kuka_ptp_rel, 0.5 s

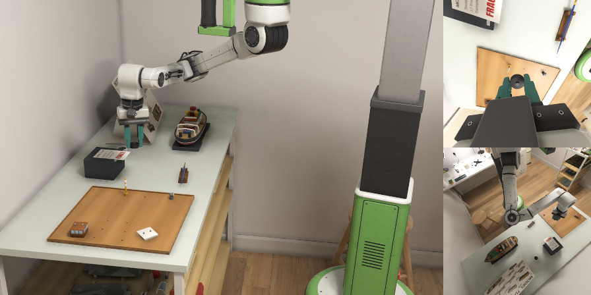R joints 29 64 -97 127 64 -100 149, 697 208 1026, 1 0 -100, -79 -62 -1, 29. Torso joints 575. Base. Camera -148 1606 1692, 33 -86 -39, -93 -37 2

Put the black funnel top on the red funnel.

PTP_REL {A1 20.26, A2 3.08, A3 -4.80, A4 6.14, A5 0.56, A6 2.75, A7 -14.00}
GRIP(26.6)
